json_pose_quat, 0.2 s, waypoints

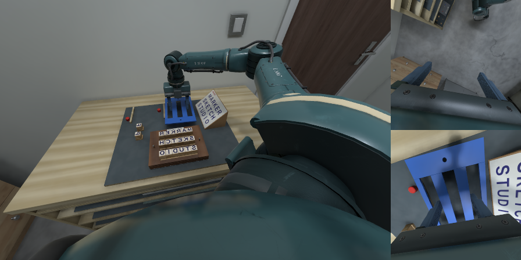R 507 -382 55, 1 0 -100, -61 -80 -1, 67. L 349 430 147, 1 -1 -100, -95 30 -1, 110. Base. Head -46 46. Camera 86 -58 434, 48 -50 -72, -72 -69 0
{"right": {"position": [0.507, -0.382, 0.055], "rotation": [0.001, -0.948, 0.319, -0.004], "gripper": 0.067}, "left": {"position": [0.349, 0.430, 0.147], "rotation": [0.004, -0.592, 0.806, -0.006], "gripper": 0.110}, "base": [0.000, 0.000, 0.000], "head": [-0.806, 0.798]}

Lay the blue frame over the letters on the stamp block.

{"right": {"position": [0.507, -0.382, 0.110], "gripper": 0.058}, "left": {"position": [0.349, 0.431, 0.147]}, "head": [-0.804, 0.798]}
